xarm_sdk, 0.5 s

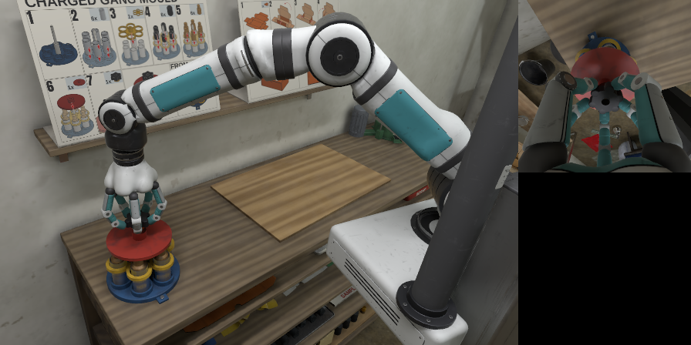R 409 552 176, -1 -1 -100, -87 -49 1, 46, tips 0 -31 146, 29 -10 146, 17 23 146, -19 27 146, -30 -10 146. Base. Camera -305 629 723, 76 -40 -52, -42 -90 7
arm.set_servo_cartesian([409.1, 551.8, 175.7, 179.5, -0.1, -60.8])
arm.set_gripper_position(247)
arm.move_thumb(0.0, -31.0, 146.1)
arm.move_index(29.1, -9.7, 145.7)
arm.move_middle(17.2, 23.5, 145.7)
arm.move_ring(-19.5, 26.5, 146.0)
arm.move_little(-30.3, -9.8, 146.1)
base.move(0.0, 0.0, 0.0)

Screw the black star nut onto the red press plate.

arm.set_servo_cartesian([409.1, 552.2, 173.9, 179.6, -0.1, -69.8])
arm.set_gripper_position(168)
arm.move_thumb(0.0, -20.2, 141.4)
arm.move_index(17.2, -11.4, 141.6)
arm.move_middle(9.1, 18.5, 141.9)
arm.move_ring(-11.5, 12.4, 140.0)
arm.move_little(-15.2, -4.1, 139.1)
base.move(-0.1, -0.1, 0.0)
